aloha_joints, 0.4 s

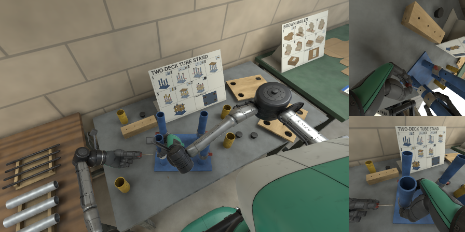R joints 102 8 -102 106 -131 91 -23, 473 109 139, 29 42 -86, 72 -69 -9, 37, tips 15 20 124, 24 71 125, 6 72 126, -10 43 56, -22 42 51. L joints 48 35 -22 61 95 -101 61, 522 209 90, -43 -90 -2, -31 12 94, 5, tips 15 -36 124, 24 -54 125, 6 -57 125, -10 -43 56, -22 -42 51. Torso joints 214. Base. Camera 157 177 770, 57 -24 -79, -44 -90 -4
[0.839, 0.612, -0.384, 1.057, 1.652, -1.768, 1.063, 0.05, 0.015, -0.036, 0.124, 0.024, -0.054, 0.125, 0.006, -0.057, 0.125, -0.010, -0.043, 0.056, -0.022, -0.042, 0.051, 1.782, 0.135, -1.780, 1.854, -2.282, 1.586, -0.395, 0.38, 0.015, 0.020, 0.124, 0.024, 0.071, 0.125, 0.006, 0.072, 0.126, -0.010, 0.043, 0.056, -0.022, 0.042, 0.051, 0.214, 0.000, 0.000, 0.000]

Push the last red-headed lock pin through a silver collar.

[0.839, 0.612, -0.383, 1.057, 1.652, -1.767, 1.061, 0.00, 0.016, -0.046, 0.121, 0.022, -0.050, 0.124, 0.006, -0.052, 0.123, -0.010, -0.044, 0.055, -0.022, -0.042, 0.051, 1.730, 0.118, -1.842, 1.825, -2.345, 1.546, -0.358, 0.23, 0.016, 0.030, 0.122, 0.023, 0.066, 0.124, 0.006, 0.067, 0.124, -0.010, 0.043, 0.056, -0.022, 0.042, 0.051, 0.214, 0.000, 0.000, 0.000]
